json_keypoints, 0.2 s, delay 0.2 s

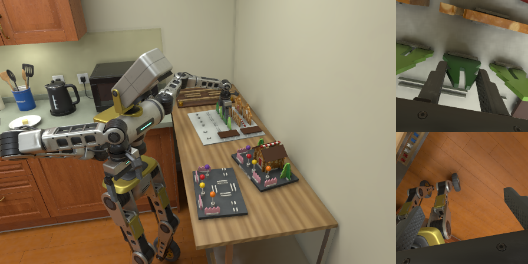R 288 -319 302, 0 0 -100, 0 -100 0, 110. L 172 702 66, 0 1 -100, 70 -72 0, 41. Base. Camera 851 -803 914, -44 74 -51, 87 49 -3
{"right": {"points": [287.5, -318.8, 421.7, 287.5, -253.8, 301.8, 287.5, -383.8, 301.7]}, "left": {"points": [172.0, 701.1, 185.6, 193.3, 679.8, 65.4, 150.5, 723.8, 65.7]}, "base": [0.0, 0.0, 0.000]}

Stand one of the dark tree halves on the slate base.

{"left": {"points": [172.2, 700.6, 200.1, 192.0, 680.9, 80.0, 152.2, 721.8, 80.2]}}
